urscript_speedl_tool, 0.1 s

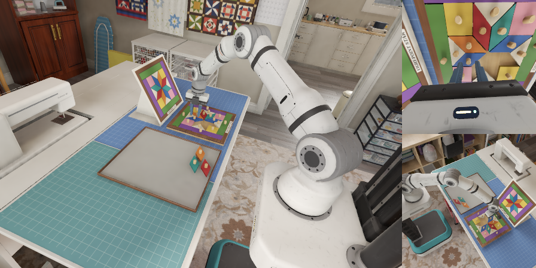R 43 604 993, 0 100 1, 97 1 -25, 29. Base. Camera 662, 7 59 80, 99 -12 0

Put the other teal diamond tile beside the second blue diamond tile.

speedl(in_tool([-0.118, 0.030, -0.022, 0.00, 0.00, -0.31]), a=5)
rq_move(189)
set_base([0.000, 0.000, 0.00])
